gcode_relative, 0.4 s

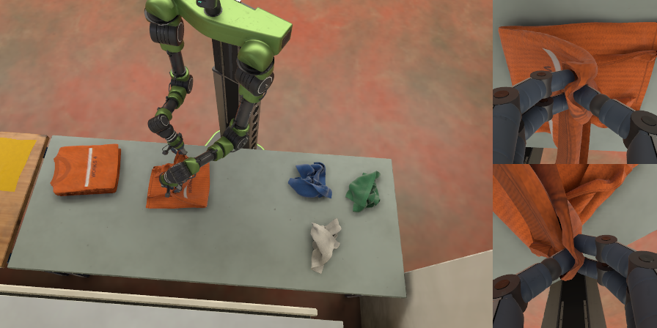R 374 -37 1006, 0 0 -100, 3 -100 0, 0, tips 0 -5 141, 12 7 144, -12 7 144. L 547 62 1007, 0 0 -100, 46 -89 0, 0, tips 0 6 142, 12 -9 145, -12 -8 145. Base. Camera 843 652 2599, -35 -21 -91, -55 84 2

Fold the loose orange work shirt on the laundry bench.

T1 G91 G1 X-0.2 Y0.4 Z0.1
T2 G91 G1 X-0.1 Y0.3 Z0.1
M100 (base) 19.7 -29.2 0.0
